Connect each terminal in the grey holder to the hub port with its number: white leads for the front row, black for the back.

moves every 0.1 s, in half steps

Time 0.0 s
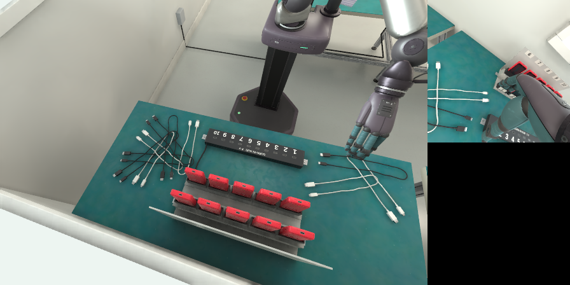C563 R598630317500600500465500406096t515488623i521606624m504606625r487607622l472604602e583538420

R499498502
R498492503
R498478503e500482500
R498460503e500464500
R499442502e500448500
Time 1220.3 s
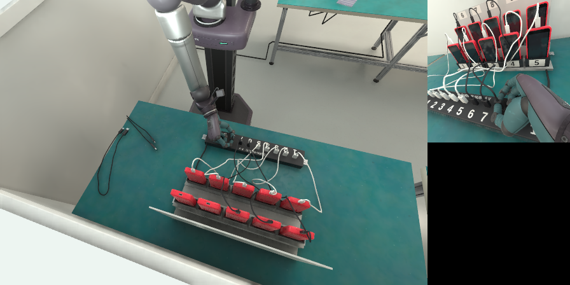C563 R508677341574563476470499405000t519536606i519554608m506545563r489543556l478542551e464561388

R497510508492500494500
R497512508496508489500
R497512508499516487500
R498512506504520488500
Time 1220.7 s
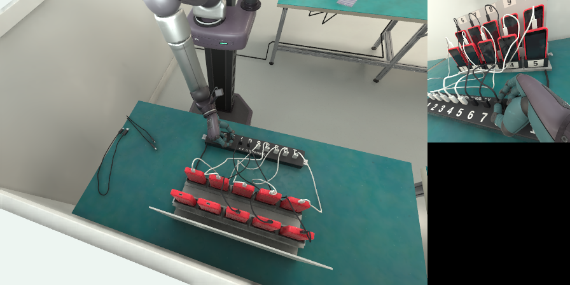C563 R508677341575560472467497406000t519536606i519554608m506545563r490543556l478542551e462563388

R498512506507522488500e488520496
R498512506510520490500
R499512504512518491500
R499512504514510495500
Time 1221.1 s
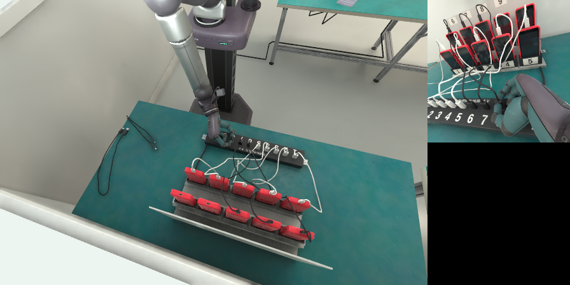C563 R508677341573560468459502409000t518536606i519554609m506545563r490543556l478542551e463563388

R502512504511502498500
R501512506504494501500
R501512506497488500500
R500512507494488498500
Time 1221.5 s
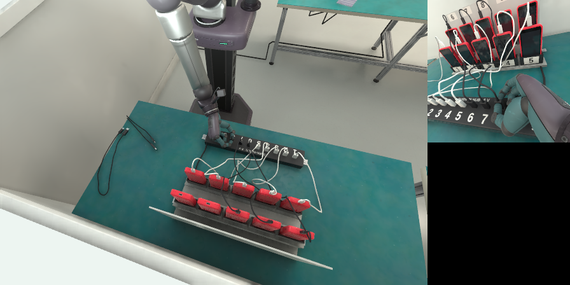C563 R508677341573562471461503408000t518536606i519554608m506545563r490543556l478542550e463561388

hold
hold
R499512504
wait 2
R500514503502492504500
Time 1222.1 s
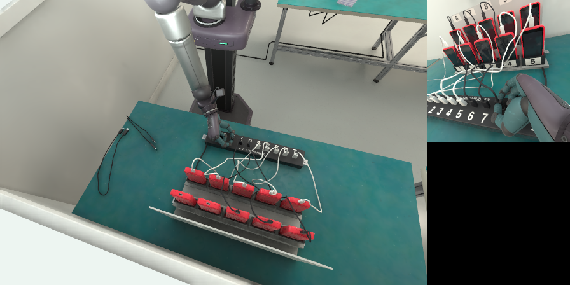C563 R508677341574561472464501407000t518536606i519554608m506545563r490543556l478542550e462562388

R503514502504484508500
R503514502500480507500
R501514506495482504500
R500514507490492497500
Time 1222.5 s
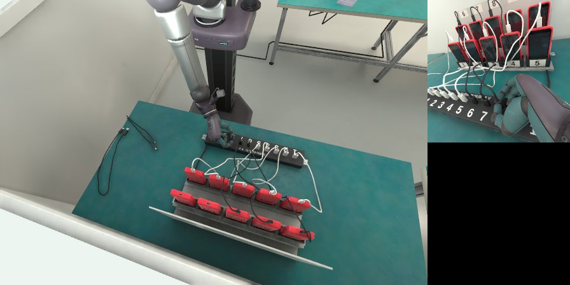C563 R508678341573564477471499404000t519536606i519554608m506545563r490543556l478542550e463561389

R497514508489500492500
R497514508493510485500
R497516508497518483500
R498516506506524482500
